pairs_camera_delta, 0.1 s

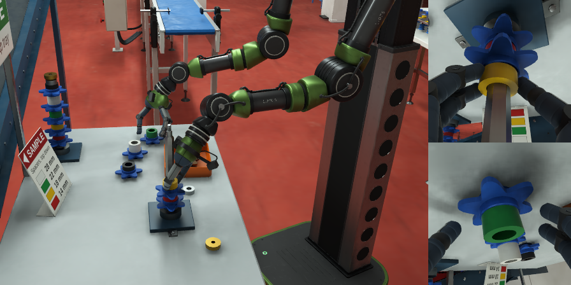R -225 -39 1725, -17 98 -11, 90 11 -42, 81, tips 0 -50 145, 12 49 146, -12 49 146. L -114 103 1287, -43 72 54, -34 42 -84, 30, tips 0 24 145, 12 -23 146, -12 -24 146. Base. Camera 809, 3 -89 -46

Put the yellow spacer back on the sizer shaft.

R: position x=-2 y=+16 z=+5 rotation rx=+0.0 ry=+0.1 rz=+0.1 grip=+1 thumb thumb_x=+0 thumb_y=-1 thumb_z=+0 index index_x=+0 index_y=-1 index_z=+0 middle middle_x=+0 middle_y=+0 middle_z=+0 | L: position x=+0 y=-1 z=+0 grip=-15 thumb thumb_x=+0 thumb_y=-15 thumb_z=-6 index index_x=+0 index_y=+11 index_z=-3 middle middle_x=+0 middle_y=+13 middle_z=-4 | base forward=+0 left=+0 turn_left=+0.0
